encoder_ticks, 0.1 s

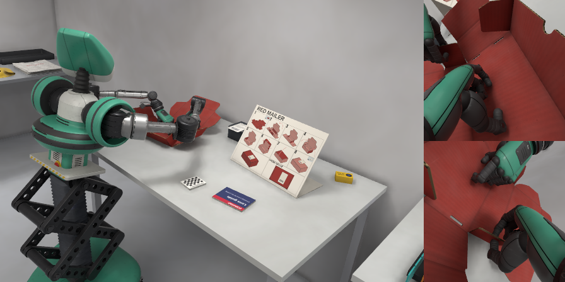R joints 89 35 -76 73 89 -54 -61, 682 -116 60, 44 -13 -89, 11 99 -8, 0, tips 16 36 107, 19 51 108, 6 46 64, -11 43 56, -22 42 51. L joints 87 27 -81 67 106 -62 -54, 597 35 -1, 1 0 -100, -8 100 0, 29, tips 16 -16 107, 17 -78 107, 6 -44 74, -10 -40 66, -21 -39 60. Torso joints 177. Base. Camera -775 -1327 858, 73 55 -42, 62 -78 6
3064,2450,1178,2880,3064,1437,1358,0,16,36,107,19,51,108,6,46,64,-11,43,56,-22,42,51,3037,2350,1125,2809,3251,1341,1431,29,16,-16,107,17,-78,107,6,-44,74,-10,-40,66,-21,-39,60,177,0,0,2048

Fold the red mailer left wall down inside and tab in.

3047,2498,1168,2971,3017,1478,1399,0,20,56,94,23,34,94,6,46,64,-11,43,56,-21,41,51,3028,2338,1113,2786,3242,1343,1426,36,17,-14,107,13,-87,112,6,-44,74,-10,-40,66,-21,-39,60,176,0,0,2048
